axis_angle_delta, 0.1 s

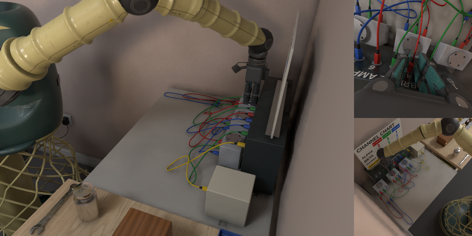R 925 -265 169, 0 0 -100, 60 80 0, 20. Base. Camera 401 -1113 709, 21 81 -55, 97 -26 0

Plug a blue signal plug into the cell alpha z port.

position: -0.1 1.7 2.3; rotation: -0.86 -0.13 -0.49 0.1
base: 0.0 0.0 0.0
